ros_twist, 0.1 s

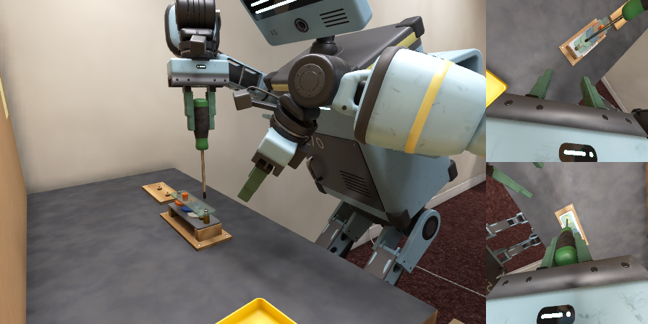R 482 65 246, 3 9 -100, 100 -4 3, 29. L 437 194 153, 27 -51 -82, -66 -71 22, 56. Base. Camera 658 642 322, -41 -88 -25, -91 42 -2

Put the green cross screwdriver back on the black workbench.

right_twist: {linear: {x: -0.002, y: -0.022, z: 0.040}, angular: {x: 0.24, y: -0.04, z: -0.69}}
right_gripper: {position: 0.001}
left_twist: {linear: {x: 0.054, y: -0.032, z: 0.051}, angular: {x: -0.04, y: 0.48, z: 0.47}}
left_gripper: {position: 0.056}
cmd_vel: {linear: {x: 0.000, y: 0.000}, angular: {z: 0.00}}
